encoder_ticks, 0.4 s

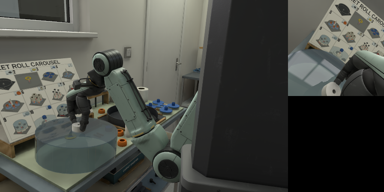R joints -78 16 132 -13 -110 12, 207 476 1029, 1 2 -100, 53 85 2, 21, tips 24 29 149, 20 83 150, 8 54 76, -14 52 68. Torso joints 657. Base. Camera -466 151 1342, 95 14 -27, 16 -99 5
1163,2225,3545,1905,798,2180,21,24,29,149,20,83,150,8,54,76,-14,52,68,657,0,0,2048

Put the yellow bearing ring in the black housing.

1148,2185,3527,1905,838,2204,6,24,67,136,26,48,137,8,54,76,-14,51,68,657,0,0,2048
